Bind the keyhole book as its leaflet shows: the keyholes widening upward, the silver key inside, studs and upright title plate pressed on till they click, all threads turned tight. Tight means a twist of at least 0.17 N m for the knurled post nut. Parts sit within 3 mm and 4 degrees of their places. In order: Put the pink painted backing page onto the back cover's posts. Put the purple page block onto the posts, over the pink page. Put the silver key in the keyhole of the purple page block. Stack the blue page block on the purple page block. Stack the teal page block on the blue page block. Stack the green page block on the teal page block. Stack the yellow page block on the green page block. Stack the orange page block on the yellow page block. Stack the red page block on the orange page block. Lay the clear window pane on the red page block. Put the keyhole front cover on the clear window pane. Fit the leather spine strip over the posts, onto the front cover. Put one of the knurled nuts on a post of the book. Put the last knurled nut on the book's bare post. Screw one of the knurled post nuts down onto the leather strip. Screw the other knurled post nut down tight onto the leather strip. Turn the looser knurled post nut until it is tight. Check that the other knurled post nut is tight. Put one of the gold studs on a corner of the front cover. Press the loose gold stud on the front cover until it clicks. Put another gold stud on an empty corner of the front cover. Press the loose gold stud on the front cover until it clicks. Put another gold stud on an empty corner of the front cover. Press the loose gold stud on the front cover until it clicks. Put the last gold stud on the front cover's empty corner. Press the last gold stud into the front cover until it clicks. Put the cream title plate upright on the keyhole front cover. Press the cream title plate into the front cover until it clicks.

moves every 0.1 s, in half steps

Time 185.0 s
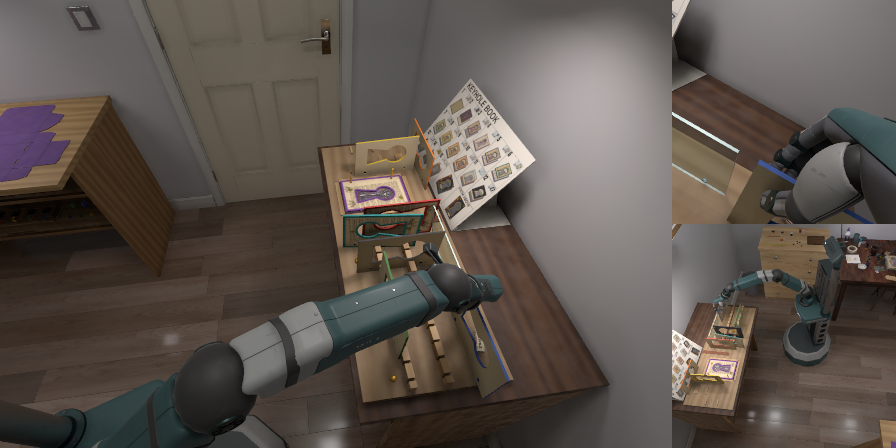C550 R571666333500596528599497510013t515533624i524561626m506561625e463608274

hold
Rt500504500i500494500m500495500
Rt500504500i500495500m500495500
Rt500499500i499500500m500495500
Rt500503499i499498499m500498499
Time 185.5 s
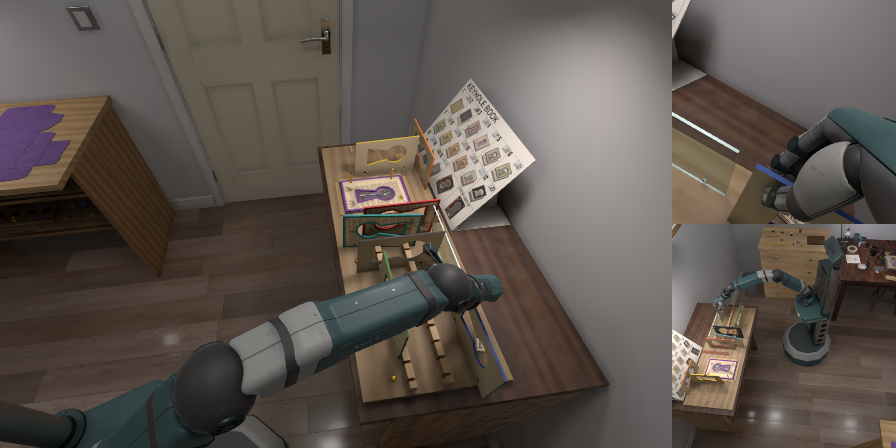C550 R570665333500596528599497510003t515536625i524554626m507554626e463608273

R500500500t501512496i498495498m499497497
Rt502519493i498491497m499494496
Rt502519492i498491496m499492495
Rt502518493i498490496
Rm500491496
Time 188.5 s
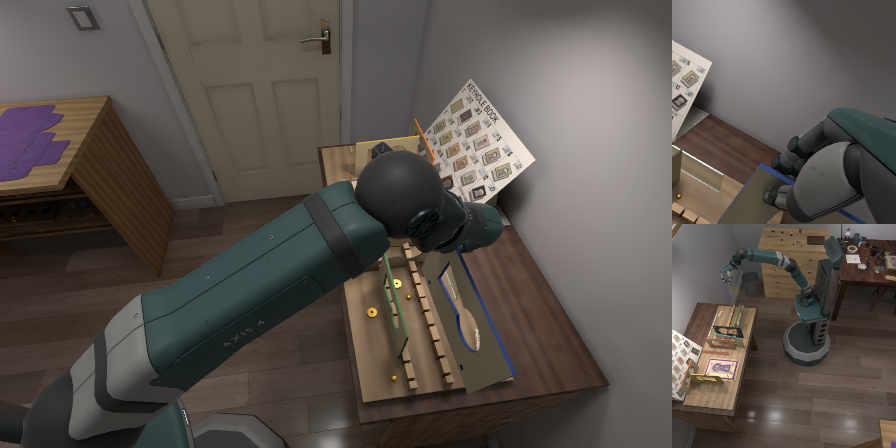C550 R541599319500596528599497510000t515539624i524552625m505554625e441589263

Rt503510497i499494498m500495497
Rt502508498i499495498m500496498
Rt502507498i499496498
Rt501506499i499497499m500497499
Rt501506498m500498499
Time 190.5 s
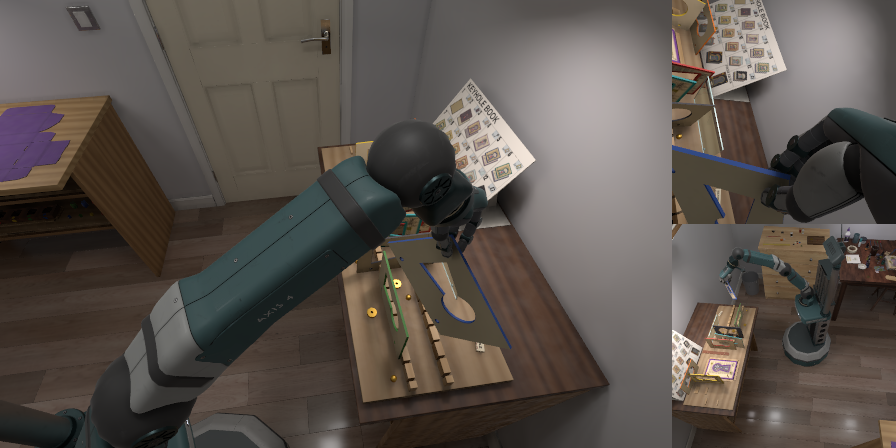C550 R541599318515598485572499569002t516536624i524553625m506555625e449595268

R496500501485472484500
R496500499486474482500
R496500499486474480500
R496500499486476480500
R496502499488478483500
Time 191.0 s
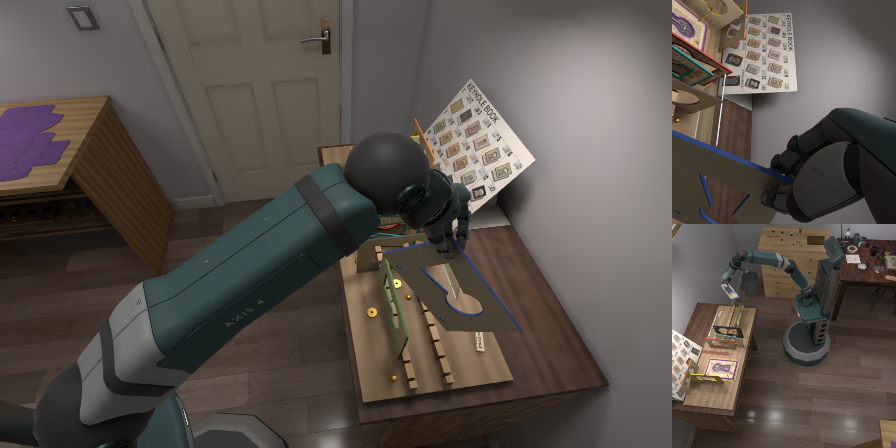C550 R541599318536591478553499585002t516536624i524553625m506555625e441590265

R496502499489482485500
R498498500493488488500
hold
R500500500
R498500500500500500500
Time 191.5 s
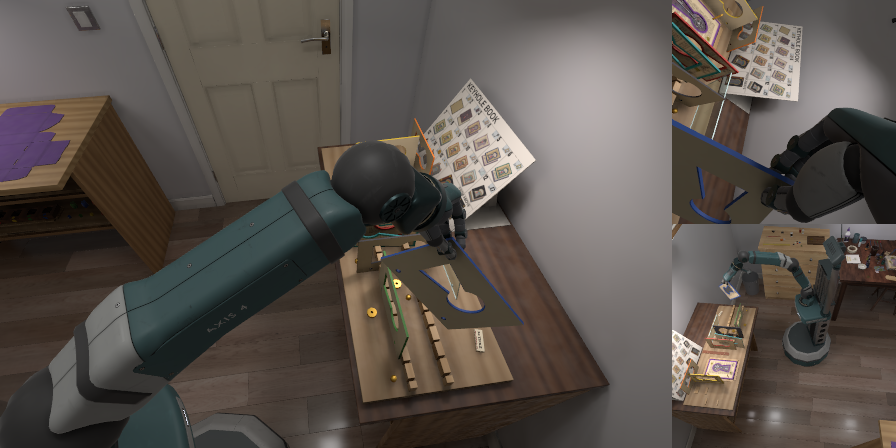C550 R541599318545586477545500589002t516536624i524553625m506555625e437587263

hold
Rt500507498i499497499
Rt500513496i498494498m500496498
Rt501519493i497491497m500492497
Rt502519492i497490496m500492496
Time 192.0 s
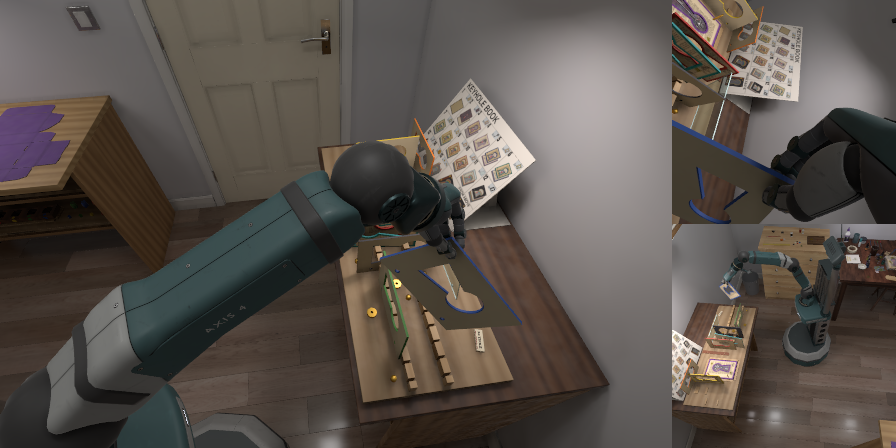C550 R541599318545586477545500589000t515538624i523552625m506554625e437587263

Rt502519492m499491496
hold
Ri498490496
R502500499
R506504483503504497500
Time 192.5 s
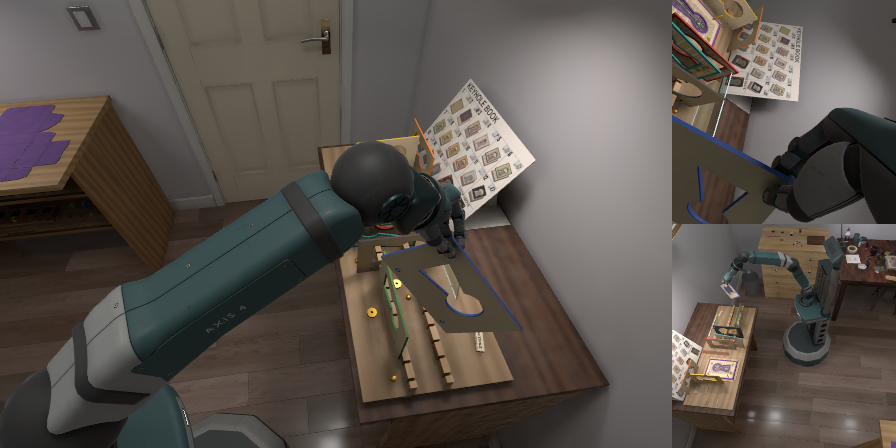C550 R541599318545586477545500589000t515538624i523553625m506554625e437587263

R513508464508510494500
R518510443513518489500
R521514427518522486500
R522516417519524482500
R521516412519524482500
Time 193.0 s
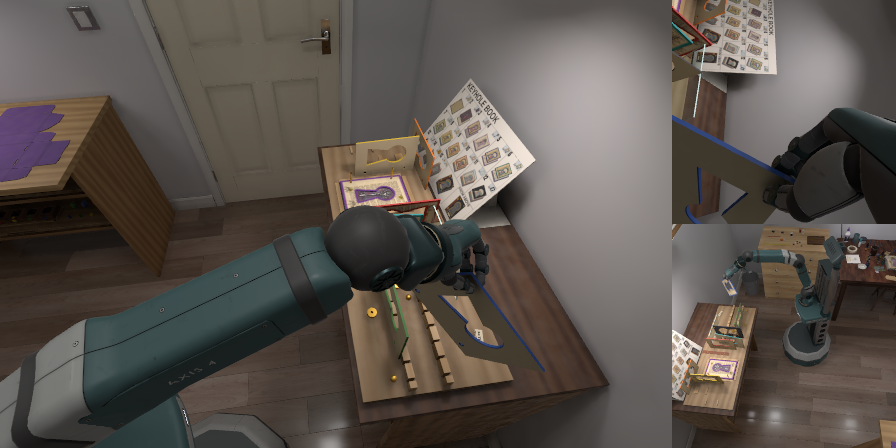C550 R546602303551584480558484580000t515539624i523553626m506554625e427583255

R519518410519526482500
R518518408519526480500
R514518407519524480500
R512518406517524479500
R510520406518524477500
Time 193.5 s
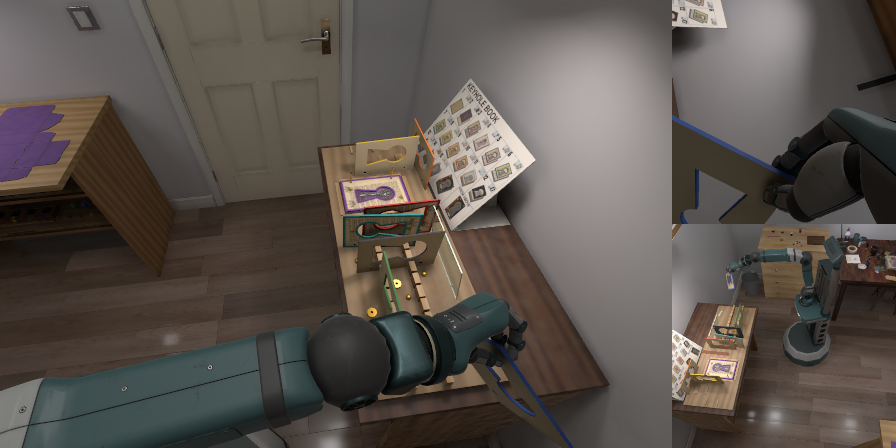C550 R551607280561577482569460560000t515539624i523553626m506554625e415581248

R506520405518524477500
R500520403516522477500
R498522403516522475500
R496522404516522475500
R494522404514522475500t501518493i498488495
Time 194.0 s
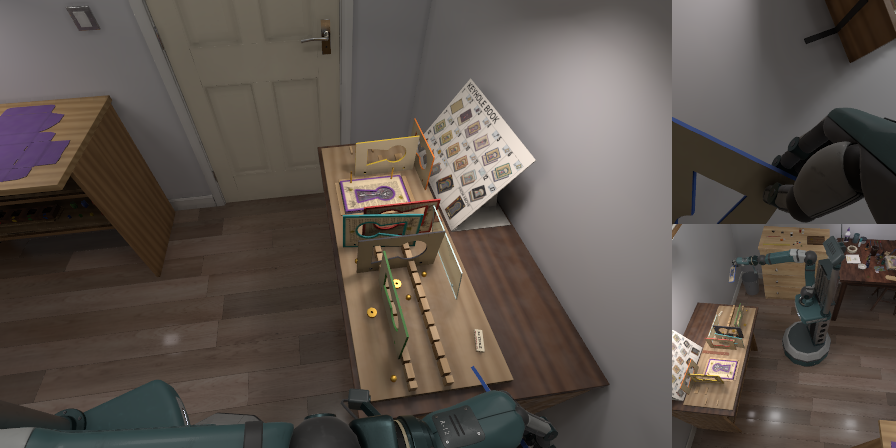C550 R552612256573566480567436537000t515539624i523553626m506554625e408580246

R490520403514522475500
R487522400515522473500
R484524402513520472500
R480526403511520472500
R476524402511520470500
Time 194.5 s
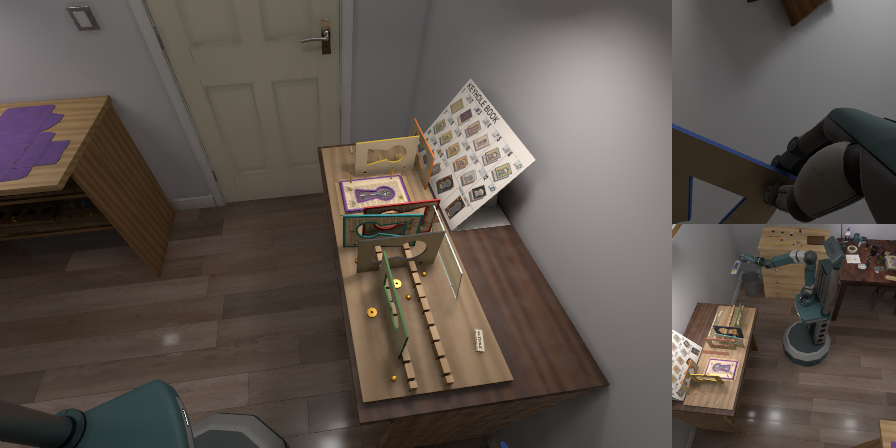C550 R549618231583549474554417516000t515539624i524552625m506554626e408580246

R474524401509518469500
R472526403507518469500
R467526404507518469500
R463528403508518467500
R459528404506516466500
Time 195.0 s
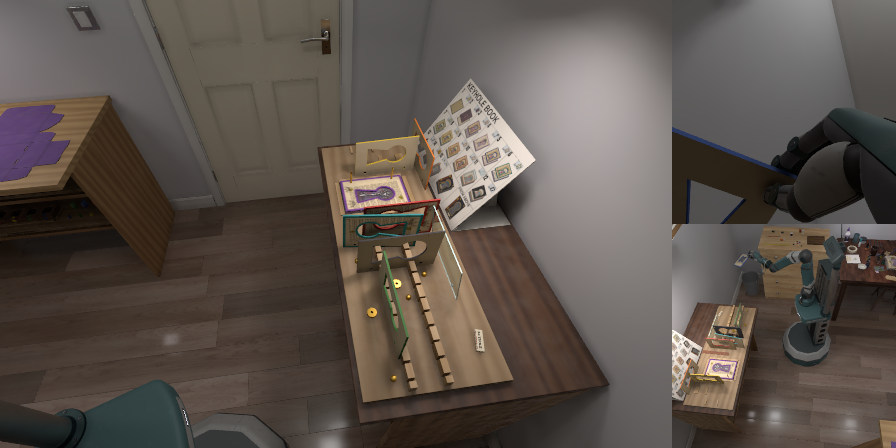C550 R541623206589527463529404501000t514539624i524552625m506555626e419581242

R456528407502516467500
R457526414501514469500
R465520432500510475500
R475514451500508482500
R486508472
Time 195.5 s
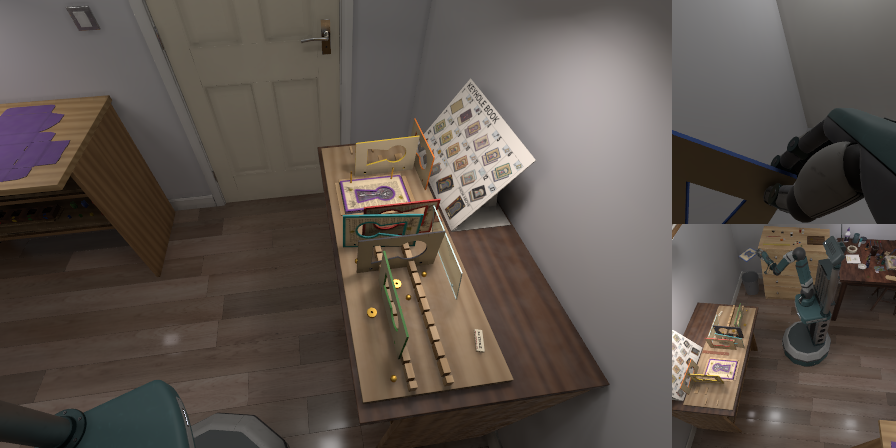C550 R531628187589506455505400498000t514539624i524552625m506555626e431585234

R495504486499502496500
hold
hold
hold
hold
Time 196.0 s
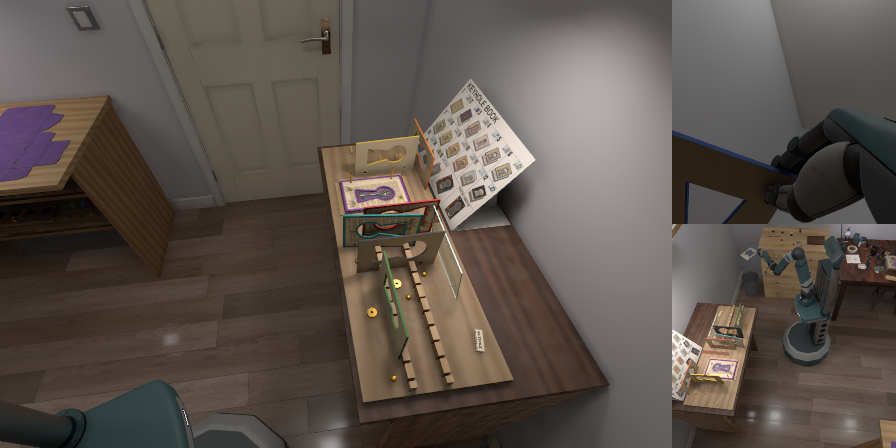C550 R530629186589504454504400498000t514539624i524552625m506555626e433585233

Rt503518493m500489494 B500500502
B500500507
B500500515
B500500524
B500500532
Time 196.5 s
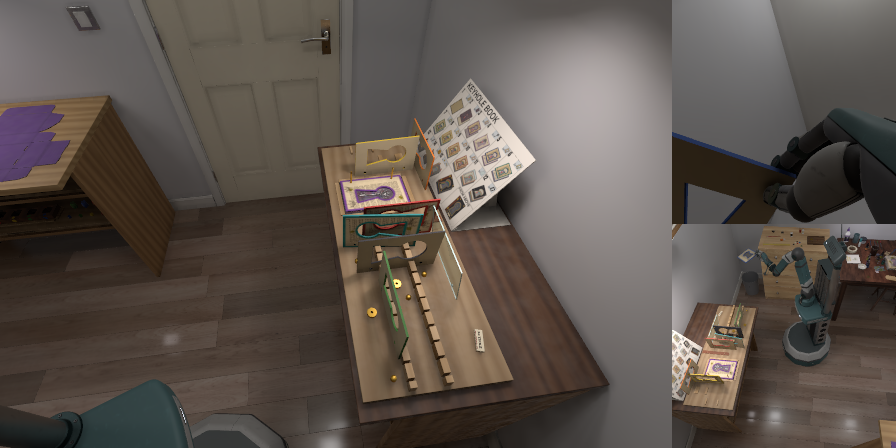C550 R533629193591504458504400498000t515539624i524552625m508555626e433585234

R500498502 B500500540
B500500547
B500500553
R500500500t504518493 B500500559
B500500565
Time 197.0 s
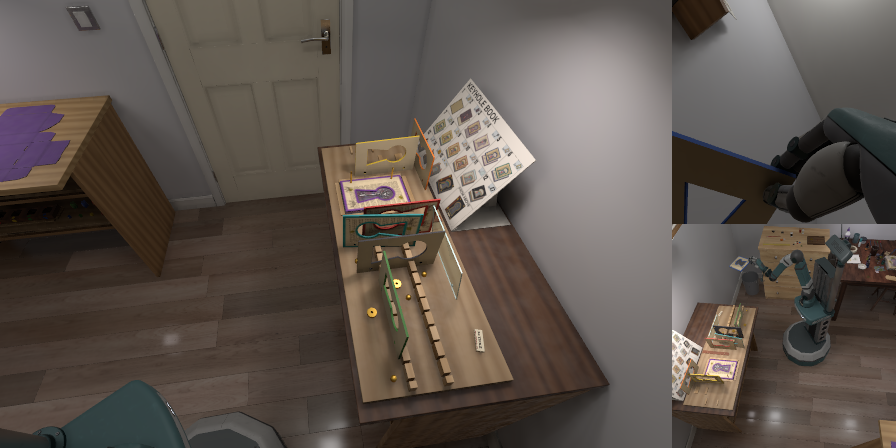C550 R539629221597504477504400499000t515539624i524552625m508555626e433585242

B500500569
R500500502 B500500574
B500500578
B500500582
B500500583
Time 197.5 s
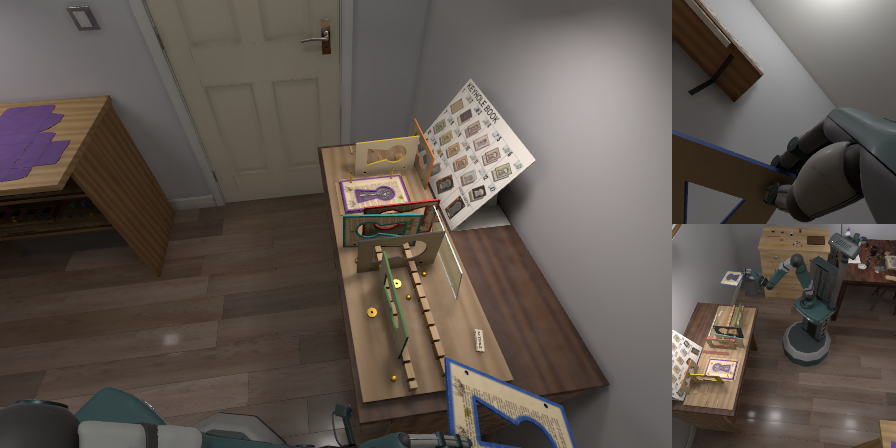C550 R538629263600504505504400500000t515539624i524552625m508555626e431585252

B500500584
B500500584
B500500585
B500500583
B500500582
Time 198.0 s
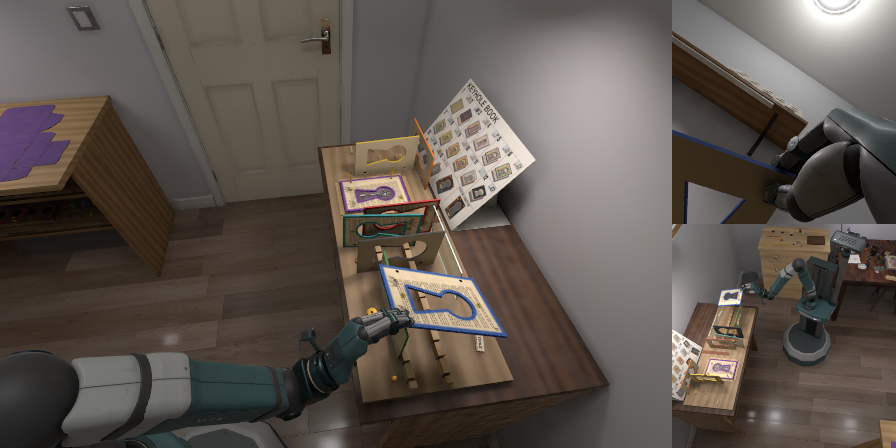C550 R524629306593504536504400502000t515539624i524552625m508555626e425585263

B500500578
B500500575
B500500571
B500500565
B500500560
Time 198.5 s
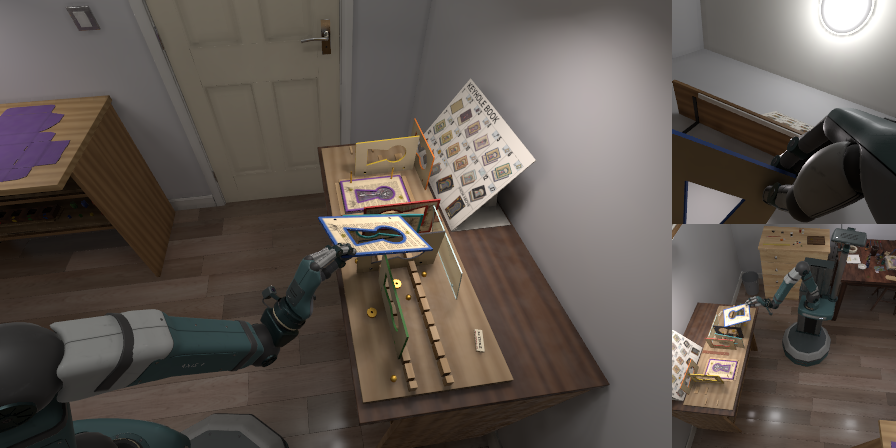C550 R502629338581504559503400503000t515539624i524552625m508555626e418585271

B500500554
R502500500 B500500547
Rt504518494m497488494 B500500540
B500500533
B500500525
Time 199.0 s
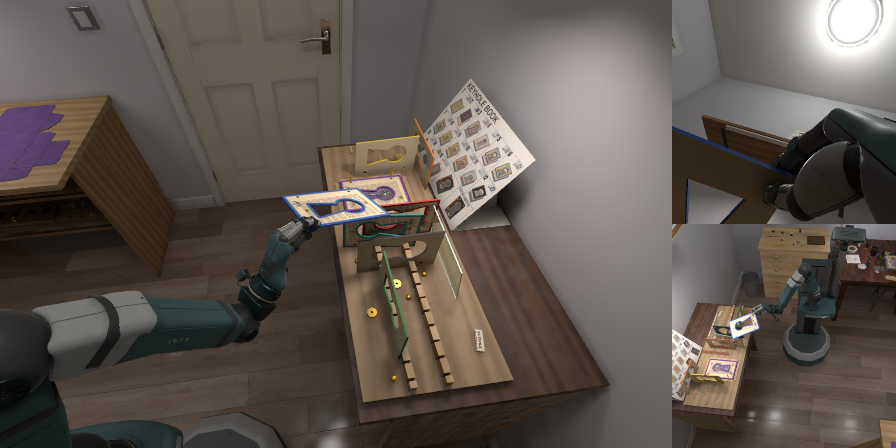C550 R486629354571504571503400503000t515538624i524552625m506554626e412585275

R500498498 B500500517
B500500508
B503500502
B511500500
B522500500
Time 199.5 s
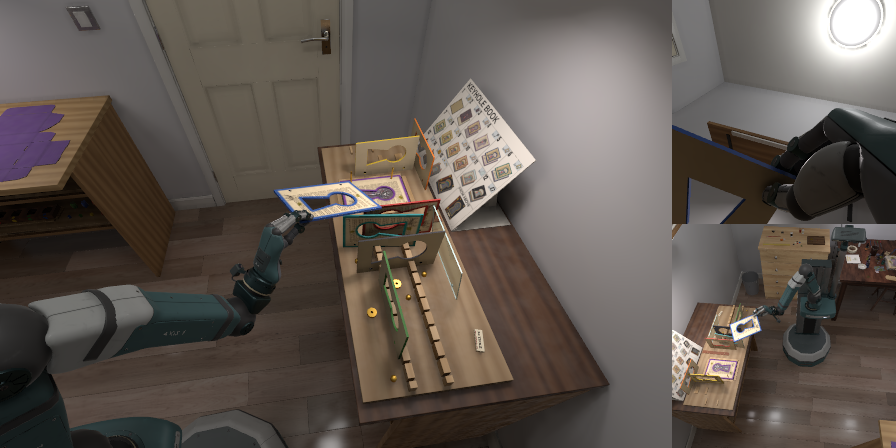C550 R483628358569504572503400503000t515538624i524552625m506554626e411585277

B533500500
B542500500
B550500500
B558500501
B563500501
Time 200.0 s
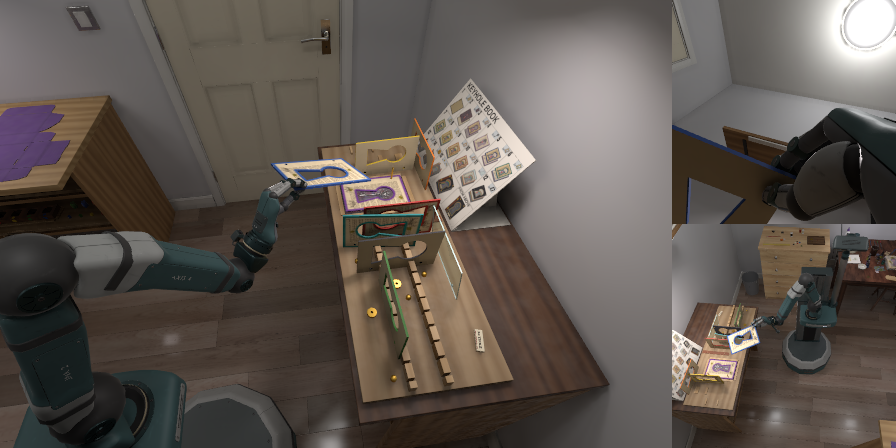C550 R478628384569504572503400503000t515538624i524552625m506554626e406585300

B567500501
B568500501
B568500501
B566500501
B562500501
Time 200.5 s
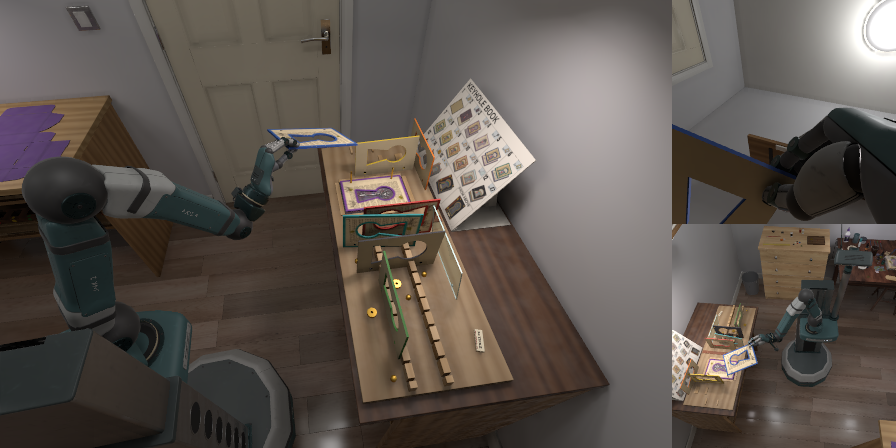C550 R471629420569504572503400503000t515538624i524552625m506554626e400585335

R500500498 B555500501
B549500500
B540500500
B530500500
B520500500
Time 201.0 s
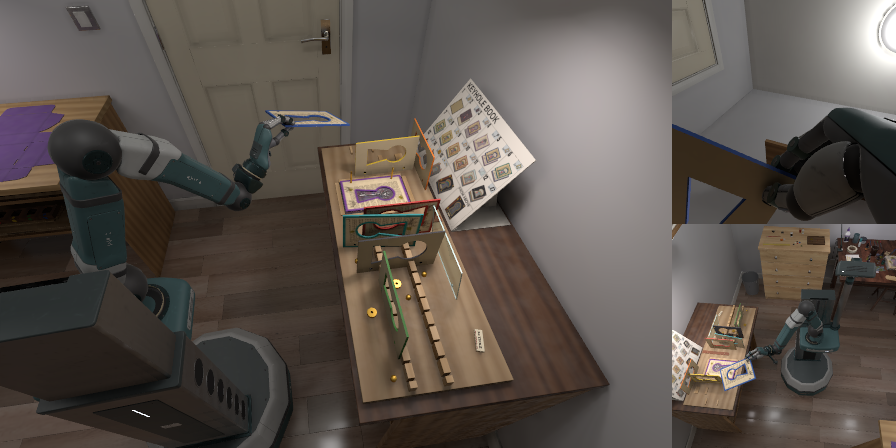C550 R467629441569504572503400503000t515538624i524552625m506554626e395585359

hold
hold
R501498496
hold
hold
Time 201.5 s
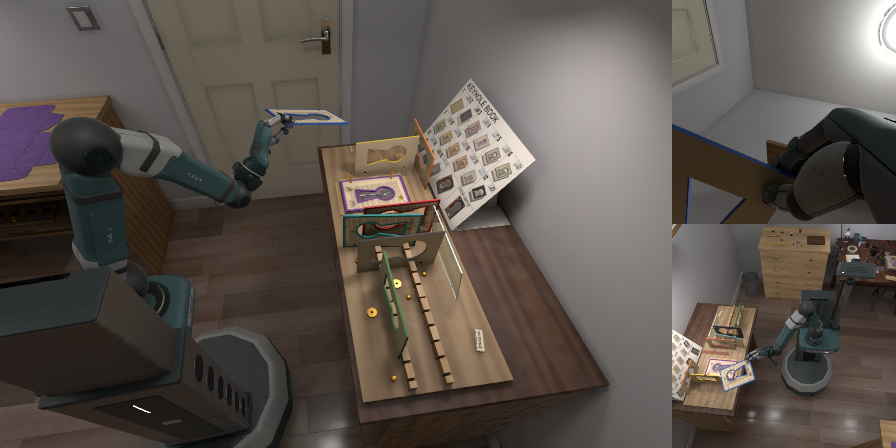C550 R467629442569504572503400503000t515538624i524552625m506554626e395585361

hold
R516504485500504500500
R536512471500510500500
R556518454500516500500
R570520440500520500500
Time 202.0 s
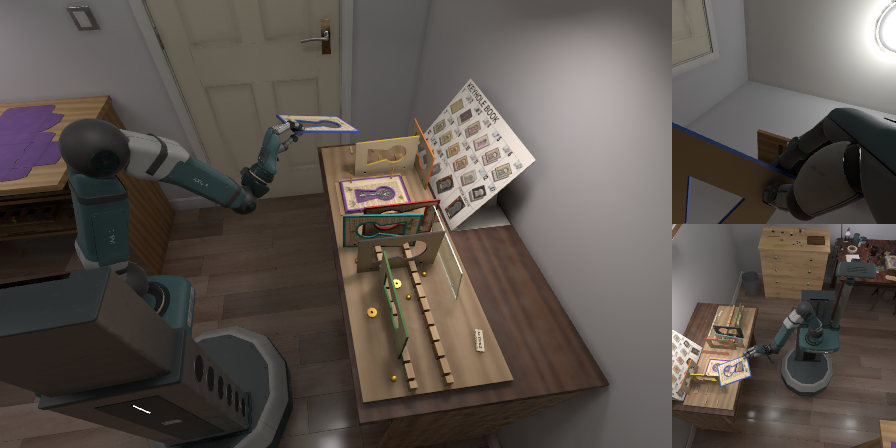C550 R476631435575504567503400503000t515538624i524552625m506554626e398586361

R576526432498522500500
R575530434498522500500
R570536449500518500500
R562540465500514500500
R554544482500510500500
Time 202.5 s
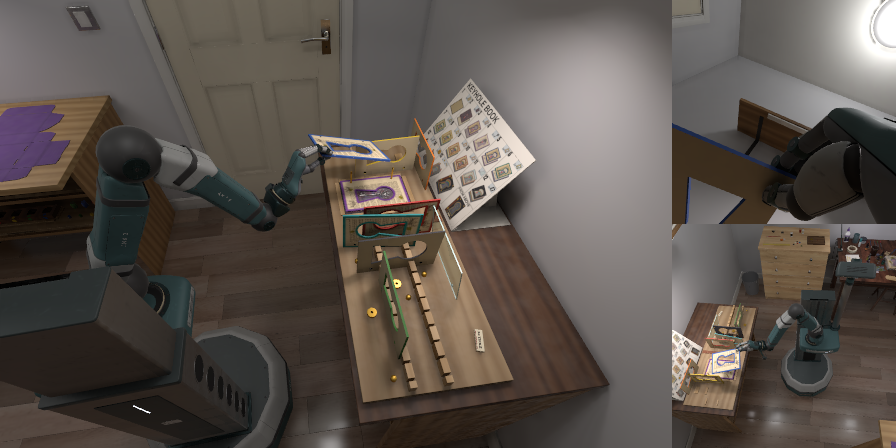C550 R494641422584505554504400504000t515538624i524552625m506554626e409591363

R549546493500508500500
R549548499500506500500
R549550501
R547550503500504500500
R544548504500504500500
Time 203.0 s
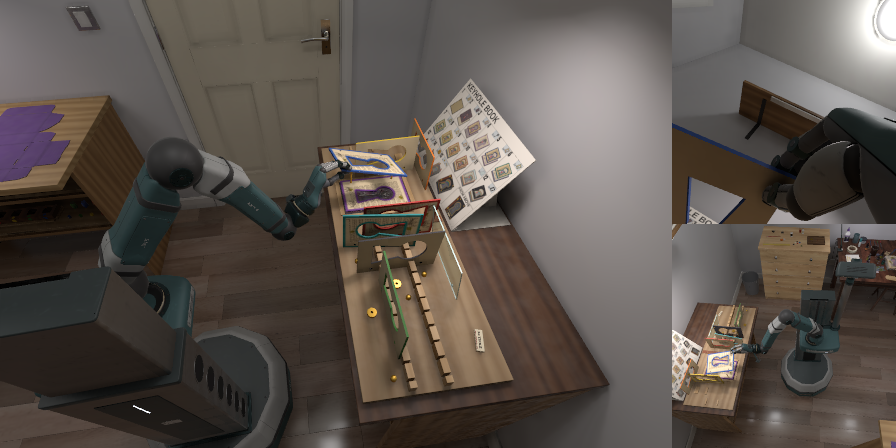C550 R507654423586505550504400504000t515538624i524552625m506554626e423601369

R541542501500504498500
R533536500500504500500
R518520500
hold
hold
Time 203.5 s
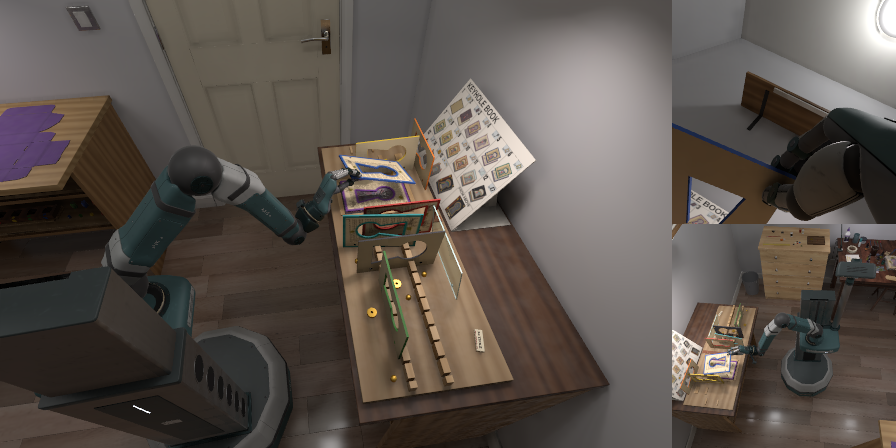C550 R512660423587505549504400504000t515538624i524552625m506554626e430608372

hold
hold
R500514500
R500530500
R500538500
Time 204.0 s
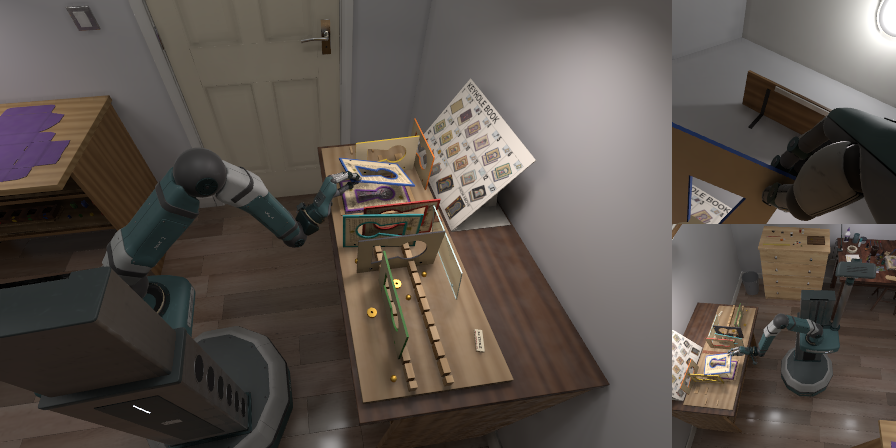C550 R512664423587506549504400504000t515538624i524552625m506554626e431610373

R500538500500500498500
R500542500
R500542500
R500542500t502518493m500491495
R500540500
